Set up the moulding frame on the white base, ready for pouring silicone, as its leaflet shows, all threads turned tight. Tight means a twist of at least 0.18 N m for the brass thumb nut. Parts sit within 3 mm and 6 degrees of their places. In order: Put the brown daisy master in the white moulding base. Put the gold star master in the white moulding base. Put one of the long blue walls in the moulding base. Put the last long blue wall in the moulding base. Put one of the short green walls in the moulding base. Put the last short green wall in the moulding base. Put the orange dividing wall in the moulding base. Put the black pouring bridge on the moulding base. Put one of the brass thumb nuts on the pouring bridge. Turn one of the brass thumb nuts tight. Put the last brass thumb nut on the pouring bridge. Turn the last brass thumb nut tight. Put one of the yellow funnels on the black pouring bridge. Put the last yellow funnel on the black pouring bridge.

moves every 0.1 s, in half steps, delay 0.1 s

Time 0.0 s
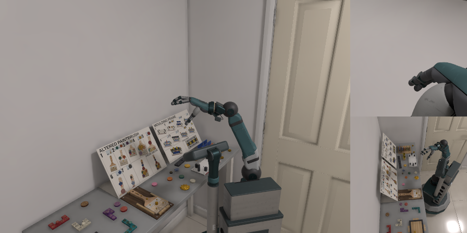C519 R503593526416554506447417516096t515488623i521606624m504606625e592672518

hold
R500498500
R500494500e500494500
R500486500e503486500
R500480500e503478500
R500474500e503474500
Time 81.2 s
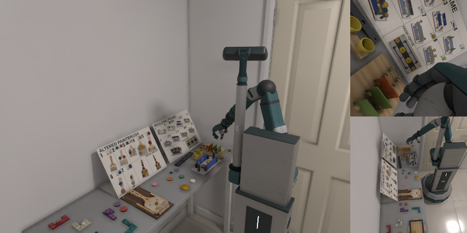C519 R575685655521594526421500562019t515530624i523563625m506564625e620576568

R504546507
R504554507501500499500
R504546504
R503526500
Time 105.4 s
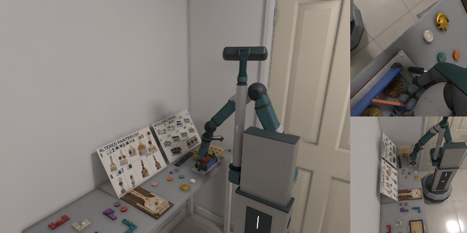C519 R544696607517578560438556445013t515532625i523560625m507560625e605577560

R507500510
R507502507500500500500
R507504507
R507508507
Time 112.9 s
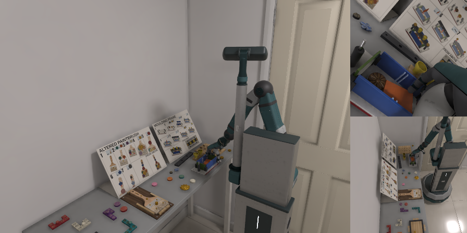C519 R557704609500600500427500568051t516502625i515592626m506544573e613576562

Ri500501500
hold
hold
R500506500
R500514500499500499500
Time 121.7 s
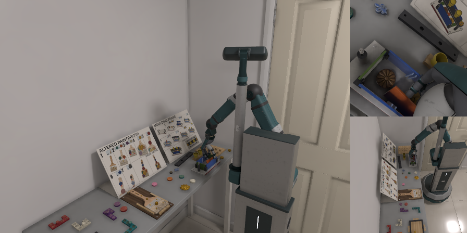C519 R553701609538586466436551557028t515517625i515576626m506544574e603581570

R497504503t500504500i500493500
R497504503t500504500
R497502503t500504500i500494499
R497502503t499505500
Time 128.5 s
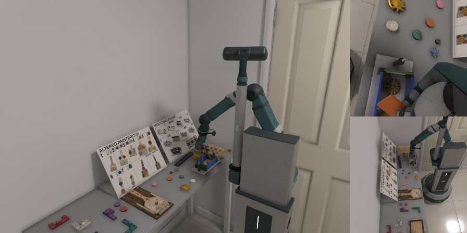C519 R545690607547583530422555470000t515539624i516553625m507545563e602580563

R494502484500440492500
R496504487499450493500
R498510491499468496500
R499514496500486497500
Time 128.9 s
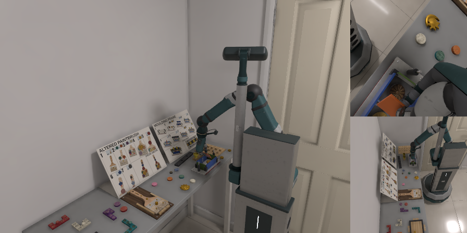C519 R543691604536580547444559442000t515539624i516553625m507545563e600580562

R500510500499496499500
hold
hold
hold
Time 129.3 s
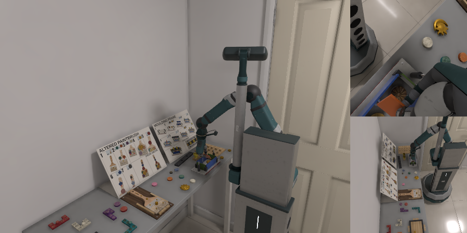C519 R543693604535580548447560440000t515539624i516553625m507545563e599581563

hold
R500508500501500501500
R499514499
R499514499
R501510499t502509497i501493498
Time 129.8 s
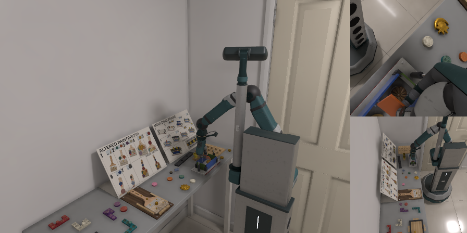C519 R543695604534580549446559440000t515539624i516553625m507545563e598581563

R501508499
R500508500
hold
hold
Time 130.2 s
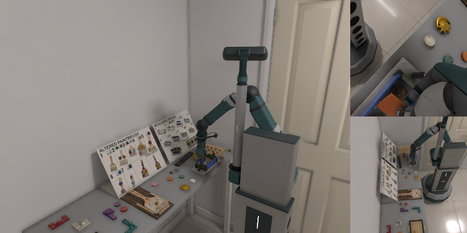C519 R543697604534580549446559440000t515540624i516554626m507545563e597582564

hold
hold
hold
R501500499t501504499i501496499
Rt500499500i500499500
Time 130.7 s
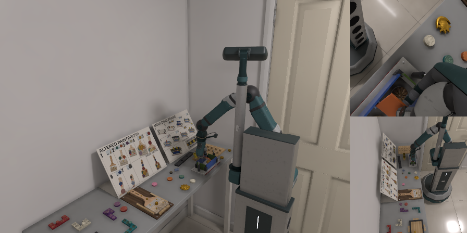C519 R543696604534580549446559440000t515540624i516554626m507545563e597582564

Rt500498500i500502500
Rt500496500i499504500
Rt500494500i499508499m500500502
Rt500495500i499506499m500497504
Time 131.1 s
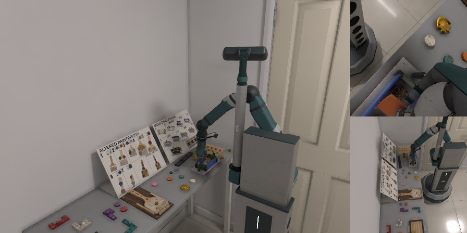C519 R543697604534580549446559440000t515536624i516557626m507545563e598582564

Rt500498500i500503499m500499507
Rm500500504
Ri500499500m500500503
R501500501m500500502
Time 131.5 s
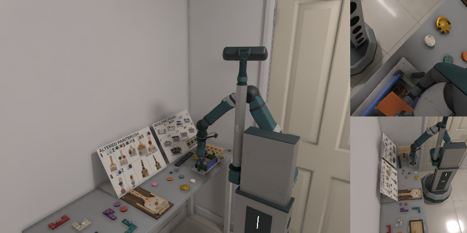C519 R543697604534580549446559440004t515533624i516561625m507543569e598582564

hold
R503498503m500500502
R504498504m500500502
R507496507m499500502
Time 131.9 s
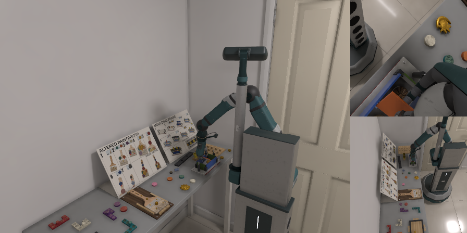C519 R544696605534580549446559440004t515533624i516560625m507543571e598582564

R508496509m499500502
R508496509
R508498509m500501502
R508500509
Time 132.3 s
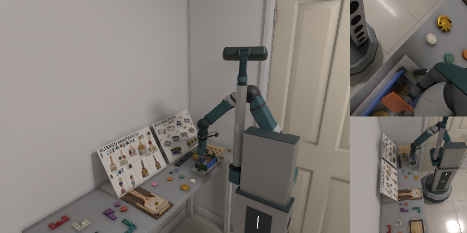C519 R545696607534580549446559440004t515533624i516560625m506543573e599581564

R505502509
R505506509
R505510506
R504512504
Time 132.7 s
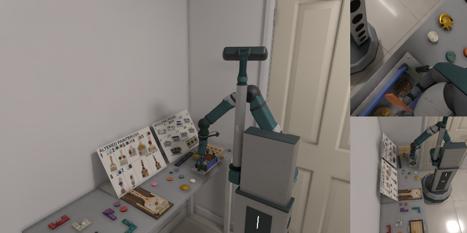C519 R546697608534580549446560440004t515533624i516560625m506544575e599582565

R503514503
R501518501
R500516500
R501508499
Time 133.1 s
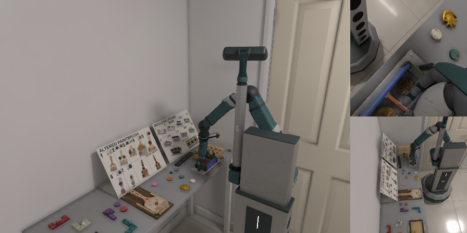C519 R547700609535580549446560440004t515533624i516560625m506544575e597583567

R501502499
hold
hold
Rt500499500i500501500
hold
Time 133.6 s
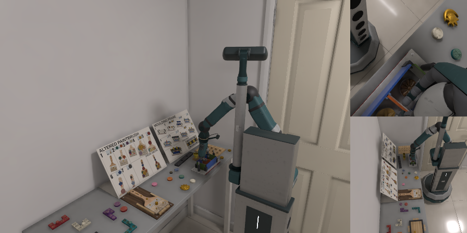C519 R547701609534580549446560440004t515533624i516560625m506544575e597583567

R500490500t500488500i500512500
R500474500t500484500i499516500
R498466507503510506500t500487500
R495468521505526512500
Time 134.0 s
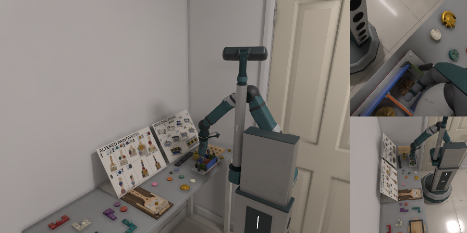C519 R547696609535580549444559442025t515519624i515575625m506544575e600581565

R490478542509542519500i500502500
R484486566510556526500
R482490579510564532500
R482492581510566534500
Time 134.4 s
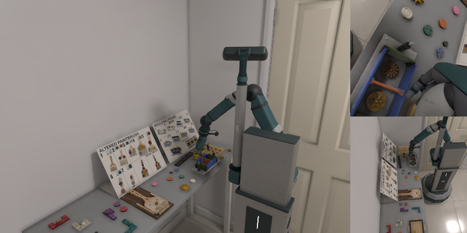C519 R544693622538584540417550473029t515517624i515577625m506544575e602581568

R482494584510566537500
R484494586510564540500
R485494584507562543500
R485494581505560544500
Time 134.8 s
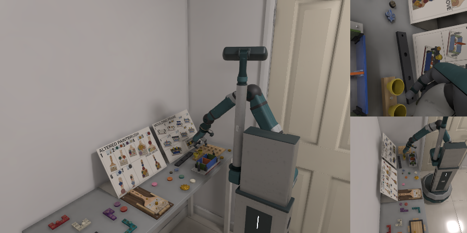C519 R539692639528592527405523520029t515517624i515577625m506544575e603582573

R490494569504550540500
R495496548504536531500
R499496525503522521500
hold
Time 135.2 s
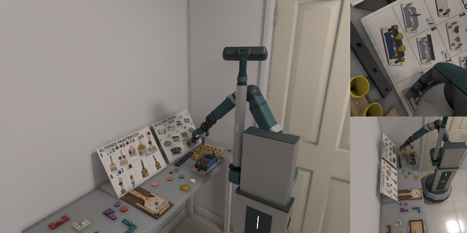C519 R537691650513596523412501547029t515517624i515577625m506544575e603584576

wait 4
R503500500
hold
hold
hold
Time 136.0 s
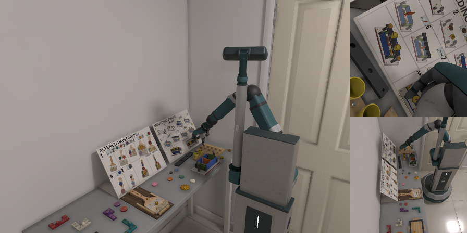C519 R537691650513596523412500548029t515517624i515577625m506544575e604584576

B496500500
R500500500 B486500500
B471500500
B457500501
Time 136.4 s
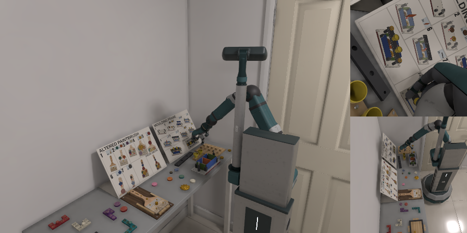C519 R534691646513596523412500548029t515517624i515577625m506544575e600584571

B447500501
B443500501
B443500500
B448500500
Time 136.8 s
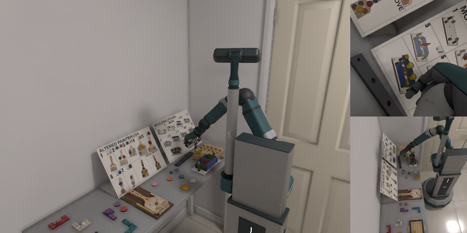C519 R518691626513596524412500547029t515517624i515577625m506544575e585584553

B458500500
B471500501
B486500501
hold
